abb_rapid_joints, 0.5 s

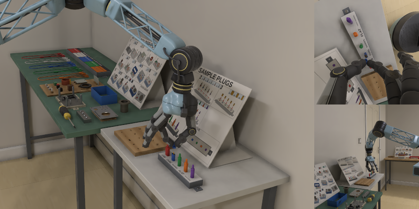R joints -31 65 -61 92 60 67 147, 762 -76 93, -8 2 -100, -97 24 8, 0, tips 0 -13 176, 30 95 176, 0 10 178, -30 94 176. Torso joints 527. Camera 367 -1213 676, 26 90 -36, 96 -27 3
MoveAbsJ [-31.1,65.0,-61.5,92.3,60.3,67.1,146.6], vmax, fine, tool0;
g_MoveTo 0.3;
Set_thumb [0.0,-13.1,175.6];
Set_index [30.3,94.8,176.5];
Set_middle [0.0,10.5,177.8];
Set_ring [-30.3,94.0,176.3];
Set_torso [527.1];

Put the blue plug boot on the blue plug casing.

MoveAbsJ [-30.6,65.4,-60.8,93.0,61.1,65.7,145.5], vmax, fine, tool0;
g_MoveTo 0.0;
Set_thumb [0.0,-4.6,172.1];
Set_index [30.3,94.7,176.6];
Set_middle [0.0,-1.7,172.2];
Set_ring [-30.3,94.1,176.2];
